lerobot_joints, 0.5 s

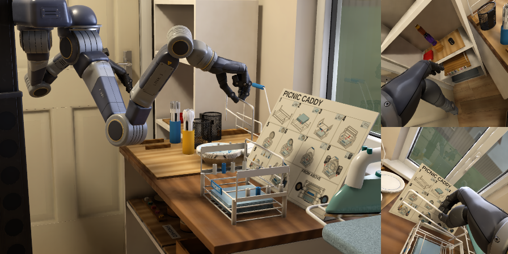R joints 77 48 -10 96 51 -95 -27, 384 -587 277, 34 -7 -94, 91 -23 34, 0, tips 16 38 124, 24 54 125, 7 52 125, -10 43 56, -22 41 51. L joints 69 50 -74 131 38 -98 38, 405 220 177, 0 0 -100, -100 0 0, 96, tips 15 12 123, 21 -106 124, 4 -106 125, -13 -107 122, -28 -104 102. Torso joints 561. Base. Camera -526 -1711 530, 54 81 -23, 83 -55 0
{"right_j1.pos": 77.5, "right_j2.pos": 47.5, "right_j3.pos": -9.7, "right_j4.pos": 95.7, "right_j5.pos": 50.6, "right_j6.pos": -94.9, "right_j7.pos": -26.7, "right_grip.pos": 0, "right_thumb_x.pos": 15.6, "right_thumb_y.pos": 37.6, "right_thumb_z.pos": 123.8, "right_index_x.pos": 23.6, "right_index_y.pos": 53.9, "right_index_z.pos": 125.1, "right_middle_x.pos": 6.6, "right_middle_y.pos": 52.3, "right_middle_z.pos": 125.0, "right_ring_x.pos": -10.1, "right_ring_y.pos": 43.1, "right_ring_z.pos": 55.9, "right_little_x.pos": -21.7, "right_little_y.pos": 41.4, "right_little_z.pos": 51.3, "left_j1.pos": 68.7, "left_j2.pos": 50.1, "left_j3.pos": -74.5, "left_j4.pos": 131.1, "left_j5.pos": 37.7, "left_j6.pos": -97.7, "left_j7.pos": 38.3, "left_grip.pos": 100, "left_thumb_x.pos": 15.0, "left_thumb_y.pos": 12.0, "left_thumb_z.pos": 123.1, "left_index_x.pos": 21.1, "left_index_y.pos": -105.7, "left_index_z.pos": 124.2, "left_middle_x.pos": 4.0, "left_middle_y.pos": -106.2, "left_middle_z.pos": 125.3, "left_ring_x.pos": -12.6, "left_ring_y.pos": -106.9, "left_ring_z.pos": 121.5, "left_little_x.pos": -28.2, "left_little_y.pos": -104.4, "left_little_z.pos": 102.2, "t1.pos": 560.8, "forward.pos": 0.0, "left.pos": 0.0, "turn_left.pos": 0.0}

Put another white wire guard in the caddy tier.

{"right_j1.pos": 83.1, "right_j2.pos": 50.7, "right_j3.pos": -6.9, "right_j4.pos": 75.3, "right_j5.pos": 54.0, "right_j6.pos": -89.4, "right_j7.pos": -45.0, "right_grip.pos": 0, "right_thumb_x.pos": 15.7, "right_thumb_y.pos": 47.8, "right_thumb_z.pos": 120.1, "right_index_x.pos": 22.2, "right_index_y.pos": 49.8, "right_index_z.pos": 123.9, "right_middle_x.pos": 5.3, "right_middle_y.pos": 46.5, "right_middle_z.pos": 122.5, "right_ring_x.pos": -10.2, "right_ring_y.pos": 43.4, "right_ring_z.pos": 55.6, "right_little_x.pos": -21.0, "right_little_y.pos": 40.6, "right_little_z.pos": 52.1, "left_j1.pos": 68.8, "left_j2.pos": 50.0, "left_j3.pos": -74.6, "left_j4.pos": 131.0, "left_j5.pos": 37.6, "left_j6.pos": -97.7, "left_j7.pos": 38.2, "left_grip.pos": 100, "left_thumb_x.pos": 15.0, "left_thumb_y.pos": 12.0, "left_thumb_z.pos": 123.1, "left_index_x.pos": 21.1, "left_index_y.pos": -105.7, "left_index_z.pos": 124.2, "left_middle_x.pos": 4.0, "left_middle_y.pos": -106.2, "left_middle_z.pos": 125.3, "left_ring_x.pos": -12.6, "left_ring_y.pos": -106.9, "left_ring_z.pos": 121.5, "left_little_x.pos": -28.2, "left_little_y.pos": -104.4, "left_little_z.pos": 102.2, "t1.pos": 561.0, "forward.pos": -0.3, "left.pos": 0.1, "turn_left.pos": 0.0}
